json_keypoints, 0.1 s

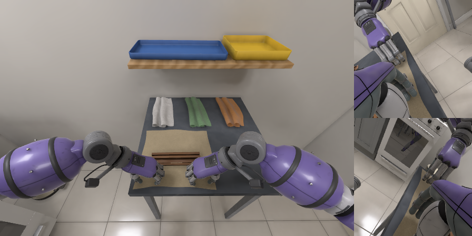R 363 -89 27, 0 0 -100, 0 100 0, 42, tips 15 19 125, 21 76 125, 4 76 125, -13 76 122. L 365 102 27, 0 0 -100, -1 100 0, 42, tips 15 -18 125, 21 -75 126, 4 -75 125, -13 -76 122. Base. Head 0 45. Camera 177 0 527, 71 0 -70, 0 -100 0
{"right": {"points": [362.7, -88.6, 147.4, 362.9, -119.5, 27.4, 362.8, -57.8, 27.4], "thumb": [15.1, 18.9, 124.6], "index": [20.8, 75.6, 125.4], "middle": [4.3, 75.7, 125.2], "ring": [-12.6, 75.9, 121.5]}, "left": {"points": [365.6, 102.1, 147.2, 364.9, 132.9, 27.1, 365.3, 70.9, 27.2], "thumb": [15.0, -18.2, 124.7], "index": [20.6, -75.1, 125.6], "middle": [4.1, -75.3, 125.2], "ring": [-12.5, -76.4, 121.6]}, "base": [0.0, 0.0, 0.000], "head": [-0.001, 0.780]}

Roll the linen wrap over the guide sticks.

{"right": {"points": [362.6, -88.5, 139.2, 362.7, -119.6, 19.2, 362.7, -57.6, 19.2], "thumb": [15.2, 18.6, 124.7], "index": [20.8, 75.0, 125.4], "middle": [4.3, 75.1, 125.2], "ring": [-12.6, 76.5, 121.5]}, "left": {"points": [365.6, 102.1, 139.5, 364.8, 132.6, 19.4, 365.2, 71.0, 19.6], "thumb": [15.2, -18.4, 125.0], "index": [20.6, -75.2, 125.6], "middle": [4.1, -75.5, 125.3], "ring": [-12.5, -76.5, 121.6]}, "base": [0.3, 0.1, 0.000]}
